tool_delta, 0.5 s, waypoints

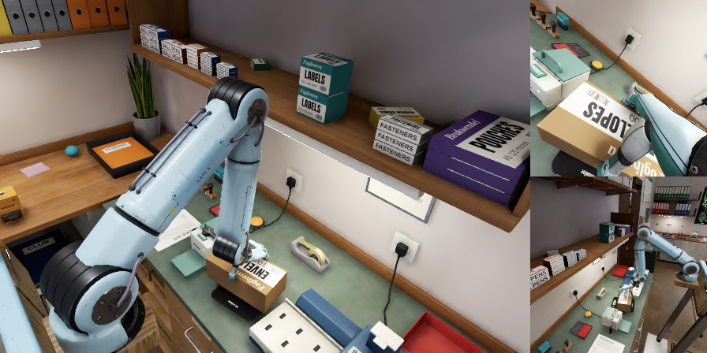R -30 860 807, -10 99 11, 57 -4 82, 96, tips 15 -16 120, 21 113 120, 4 111 124, -13 111 119, -28 106 101. Camera 1837, 2 54 84, 100 -4 0

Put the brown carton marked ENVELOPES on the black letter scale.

R498496526500499502500t497516503i500488504m501488501r500492503l500500500
